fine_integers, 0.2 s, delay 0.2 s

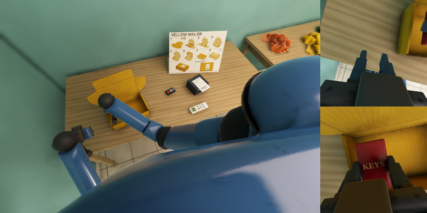R 543 67 108, 34 1 -94, 3 -100 1, 57. L 434 233 161, 45 0 -89, 0 -100 0, 30. Base. Camera 89 -26 831, 43 -20 -88, -42 -91 0
54345,6734,10804,30946,550,5366,5725,43364,23285,16098,-30552,12,-7315,2966,0,0,0

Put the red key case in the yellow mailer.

54353,6464,3880,30979,523,5385,4026,43364,23181,16127,-30545,17,-7315,2965,-7,-1,1
